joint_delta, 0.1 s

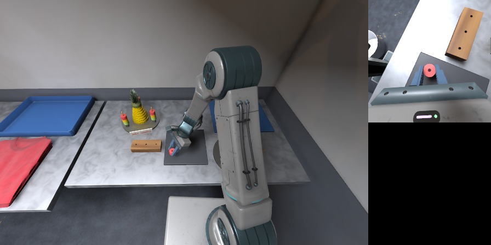R joints -16 33 4 124 46 39 38, 394 229 54, -25 43 -87, 86 50 0, 28. Torso joints 506. Base. Camera 2 154 716, 67 3 -75, 4 -100 0

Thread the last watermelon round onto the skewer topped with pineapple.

R527443474520461551502494 B500500500
